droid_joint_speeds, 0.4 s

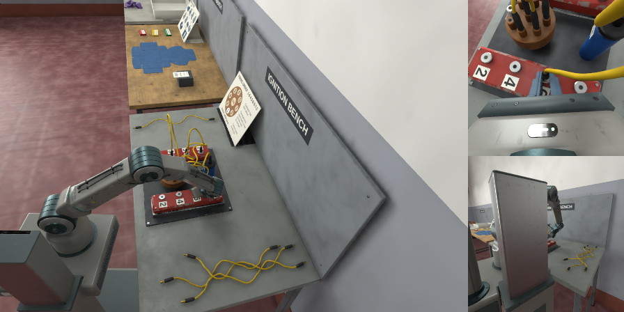R joints 82 51 13 92 34 57 48, 345 -451 109, 53 38 -76, 59 -81 1, 13. Torso joints 563. Base. Camera -518 -511 1210, 70 -8 -71, -3 -100 9

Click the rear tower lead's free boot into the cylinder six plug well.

[0.04, 0.05, 0.02, -0.03, 0.03, 0.04, -0.04, 1.00, -0.001, 0.000, 0.000, 0.000]
